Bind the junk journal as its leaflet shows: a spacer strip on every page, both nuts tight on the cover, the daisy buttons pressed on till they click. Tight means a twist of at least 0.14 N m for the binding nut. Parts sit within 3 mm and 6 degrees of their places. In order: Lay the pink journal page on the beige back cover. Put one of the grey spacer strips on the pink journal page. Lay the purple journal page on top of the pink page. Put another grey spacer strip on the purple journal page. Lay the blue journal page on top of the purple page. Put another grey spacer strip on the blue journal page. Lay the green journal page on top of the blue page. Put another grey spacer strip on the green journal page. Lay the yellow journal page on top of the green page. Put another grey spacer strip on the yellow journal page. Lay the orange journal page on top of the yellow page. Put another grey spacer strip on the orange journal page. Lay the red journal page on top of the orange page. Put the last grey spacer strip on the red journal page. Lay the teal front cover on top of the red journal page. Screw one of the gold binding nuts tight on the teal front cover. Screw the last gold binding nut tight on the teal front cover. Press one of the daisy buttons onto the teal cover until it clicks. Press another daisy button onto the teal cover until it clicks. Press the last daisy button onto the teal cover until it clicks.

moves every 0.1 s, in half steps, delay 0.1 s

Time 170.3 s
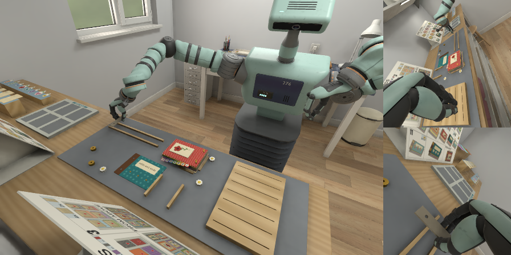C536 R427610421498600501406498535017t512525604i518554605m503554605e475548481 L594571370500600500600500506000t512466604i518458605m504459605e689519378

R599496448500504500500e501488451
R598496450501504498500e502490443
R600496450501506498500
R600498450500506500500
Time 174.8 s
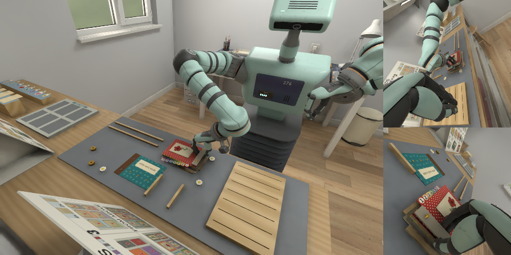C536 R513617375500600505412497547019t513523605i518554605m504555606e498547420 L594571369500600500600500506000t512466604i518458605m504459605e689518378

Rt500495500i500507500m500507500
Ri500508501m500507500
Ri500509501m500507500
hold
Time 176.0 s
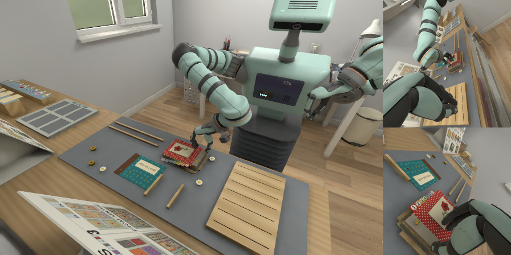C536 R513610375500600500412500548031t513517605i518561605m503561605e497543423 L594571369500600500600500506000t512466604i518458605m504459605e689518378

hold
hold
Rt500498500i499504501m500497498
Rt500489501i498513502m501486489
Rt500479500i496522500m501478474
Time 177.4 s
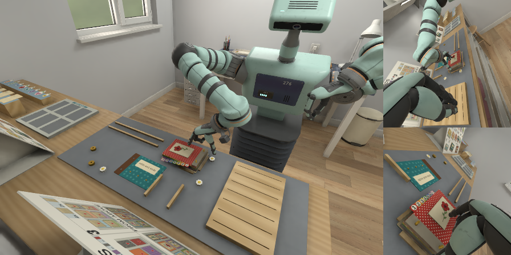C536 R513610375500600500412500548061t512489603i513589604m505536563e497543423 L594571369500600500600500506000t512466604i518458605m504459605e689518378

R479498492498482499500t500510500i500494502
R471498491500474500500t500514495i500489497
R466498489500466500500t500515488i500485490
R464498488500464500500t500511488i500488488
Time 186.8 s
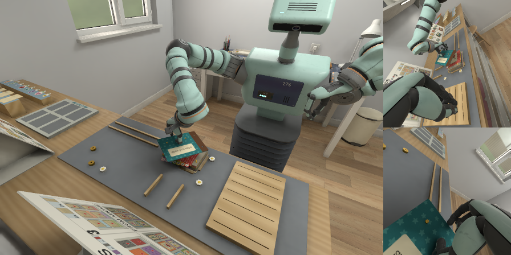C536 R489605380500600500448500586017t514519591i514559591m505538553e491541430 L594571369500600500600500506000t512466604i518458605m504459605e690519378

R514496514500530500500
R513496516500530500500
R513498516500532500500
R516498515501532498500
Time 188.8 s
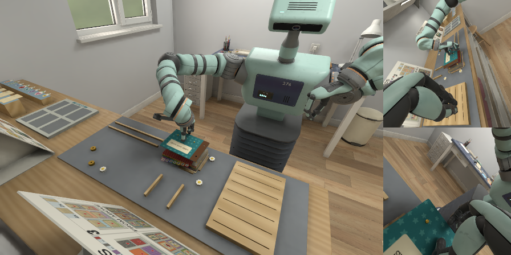C536 R500611390500600495542505591017t514519591i514559591m505538553e481556440 L594571369500600500600500506000t512466604i518458605m504459605e690519378

R500514504497498501500
R500512504
R501508503
R501506503
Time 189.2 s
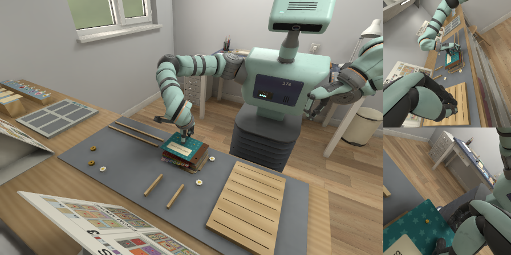C536 R500614391499600494541506591017t514519591i514559591m505538553e480558441 L594571369500600500600500506000t512466604i518458605m504459605e690519378

R501508503
R502508501
R502504501
hold
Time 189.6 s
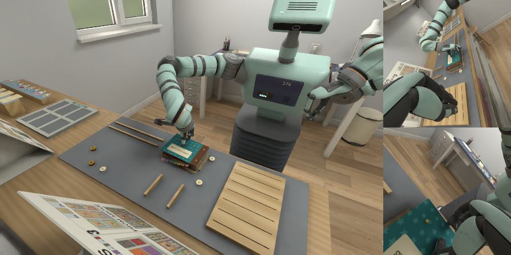C536 R500617391499600494541506591017t514519591i514559591m505538553e480559441 L594571369500600500600500506000t512466604i518458605m504459605e690519378

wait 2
R500500504498500499500
R499504504497500497500
R499508504496498494500
R501508503496498494500
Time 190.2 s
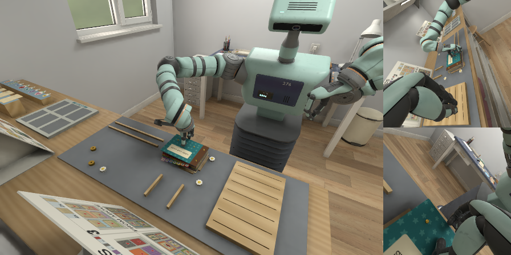C536 R500617391500600493541507591017t514519591i514559591m505538553e480560441 L594571369500600500600500506000t512466604i518458605m504459605e690519378

R501502503497500497500
hold
hold
Rt499508497i501492497
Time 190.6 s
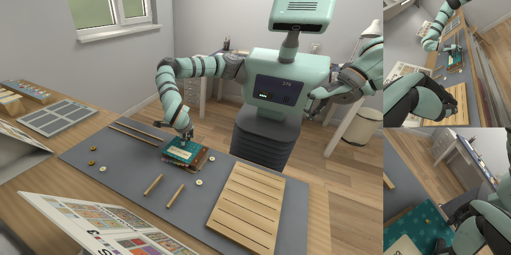C536 R500619391503600491541507591017t514519591i514559591m505538553e479561442 L594571369500600500600500506000t512466604i518458605m504459605e690519378

Rt500503499i501497499
Rt500499500i500501500
Rt500498500
Rt500497500i500503500
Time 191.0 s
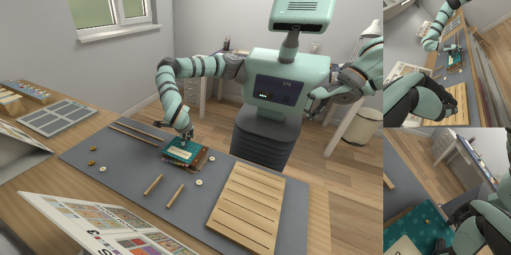C536 R500619391503600491541507591017t514519591i514559591m505538553e479561442 L594571369500600500600500506000t512466604i518458605m504459605e690519378

Rt499496500i499505500m500499503
Rm500499506
Rm500499507
hold
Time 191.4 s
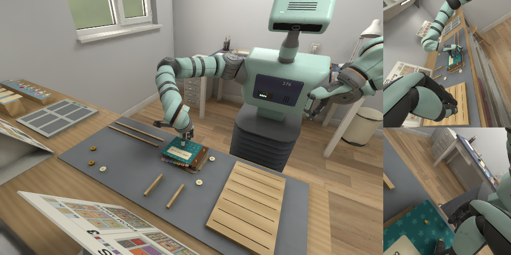C536 R500619391503600491541507591023t513515591i513564592m505536557e479561442 L594571369500600500600500506000t512466604i518458605m504459605e690519378

Rm500500504
R501494503
R501480503
R501466503
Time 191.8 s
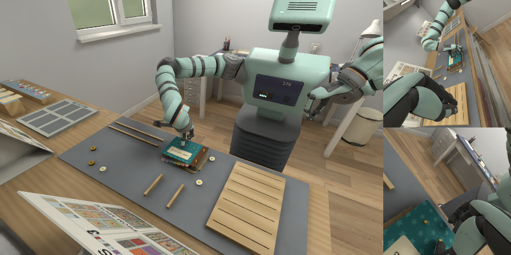C536 R500618391503600491541507591024t513514591i513564592m505536561e479561442 L594571369500600500600500506000t512466604i518458605m504459605e690519378

R501458503m500500501
R502460501
R502474501
hold
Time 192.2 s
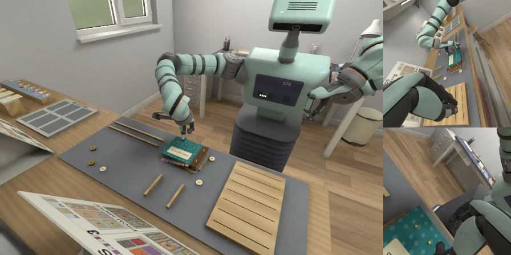C536 R500611391503599490541507591024t513514591i513564592m505536562e480557443 L594571369500600500600500506000t512466604i518458605m504459605e690519378

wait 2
Rt501500500i500501501
Rt501497506i500506508m500501510
Rt502488512i501515513m499513529
Rt502480512i504520511m499532540
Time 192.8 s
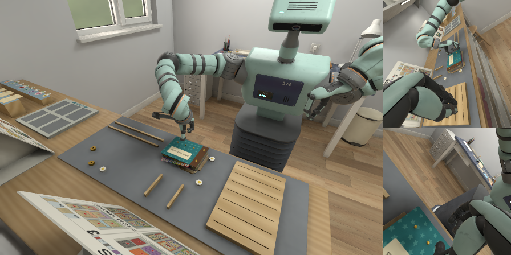C536 R500610391503600491541507591025t513514592i513566594m505536564e480556443 L594571369500600500600500506000t512466604i518458605m504459605e690519378

Rt500479507i506517505m500549532
Rt499487501m501539515
Rt498494499i504503499m501524502
Rt499498499i502501500m501511499
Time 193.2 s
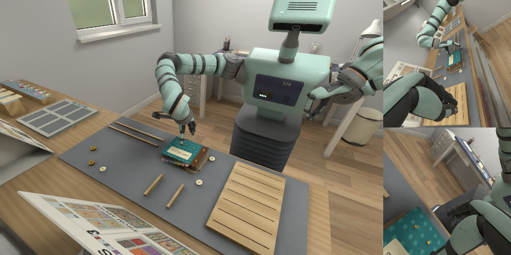C536 R500610391503600491541507591079t514492604i518588604m504578606e480556443 L594571369500600500600500506000t512466604i518458605m504459605e690519378

hold
hold
hold
hold
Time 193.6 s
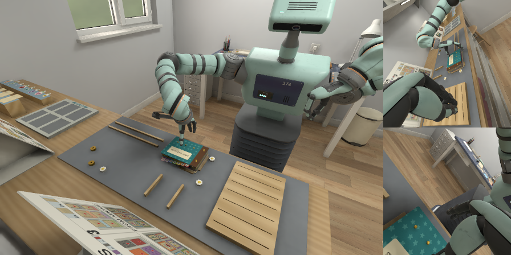C536 R500610391503600491541507591081t513490603i520589604m505589605e480556443 L594571369500600500600500506000t512466604i518458605m504459605e690519378

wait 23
B503500500
B510499501
B516498502
B514498502
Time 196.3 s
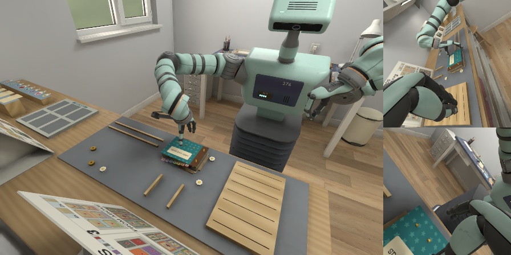C536 R499609389503599490540508591081t513490603i520589604m505589605e479556441 L593571368500600500600500506000t512466604i518458605m504459605e688519377

hold
hold
hold
hold
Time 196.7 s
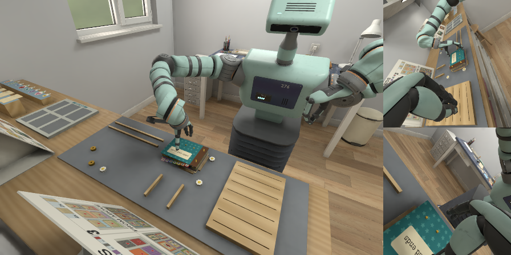C536 R497610386503600491540507591081t513490603i520589604m505589605e476556438 L591571365500600500600500506000t512466604i518458605m504459605e687519374

hold
hold
hold
hold
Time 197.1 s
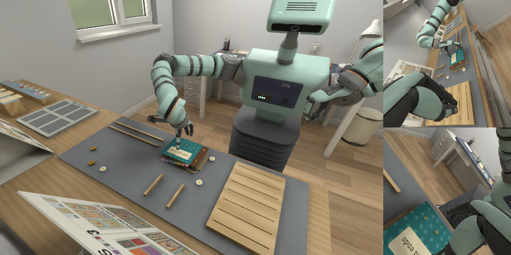C536 R497610386503600491540507591081t513490603i520589604m505589605e477556438 L591571364500600500600500506000t512466604i518458605m504459605e687519374

R504494506500500500500
hold
R500498500
hold
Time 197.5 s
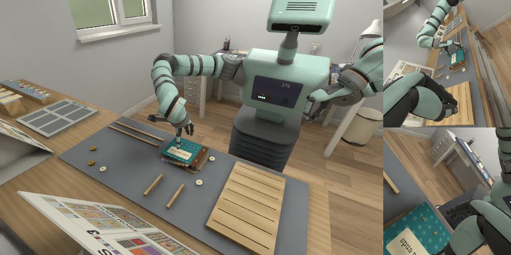C536 R497610386503600491540507591081t513490603i520589604m505589605e477556438 L591571365500600500600500506000t512466604i518458605m504459605e687519374

hold
hold
hold
hold
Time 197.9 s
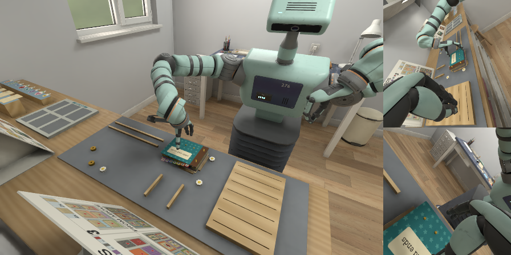C536 R497610386503600491540507591081t513490603i520589604m505589605e477556438 L591571365500600500600500506000t512466604i518458605m504459605e687519374

hold
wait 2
R489496500499490502500t499510501i500496501m500495500
R472496496503478503500t499515501i500490501m500489500
R448498491507460505500t500516501i500488501m500487500
